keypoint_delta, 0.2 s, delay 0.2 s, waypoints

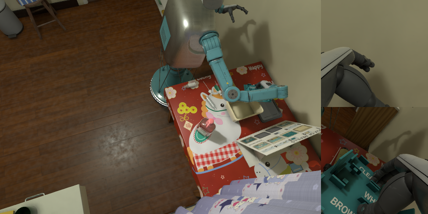R 701 1225 618, -3 100 -3, 0 3 100, 45, tips 17 14 124, 21 75 126, 4 74 125. L 615 1118 1179, 58 14 -81, -81 22 -54, 96, tips 15 12 123, 21 -106 124, 4 -106 125. Base. Camera 2061, 3 93 38, 100 -3 0

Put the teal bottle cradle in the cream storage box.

R432516435518503523490499489t499514498i500490498m500495499 L500501500500498499500499499t500500500 B501500500
